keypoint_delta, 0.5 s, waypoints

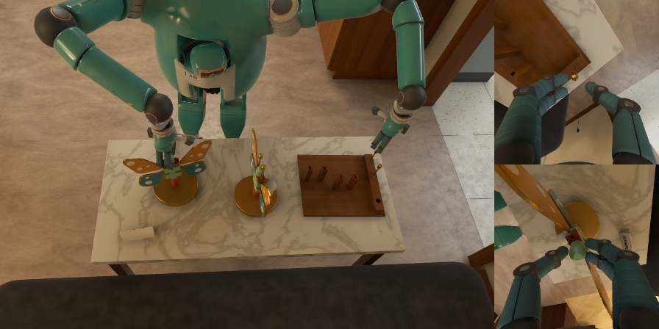R -172 999 595, 1 100 0, -18 0 -98, 24, tips 0 -21 145, 12 21 147, -12 20 146. L 511 1047 703, 0 100 0, 68 0 74, 26, tips 0 22 145, 12 -21 146, -12 -21 147. Base. Camera 1193, 5 86 50, 100 -6 0

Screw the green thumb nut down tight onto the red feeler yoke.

R498500499452499486546499515t500500500i500500500m500500501 L500499500500500499499500500t500499500i500501500m500500500 B501500500
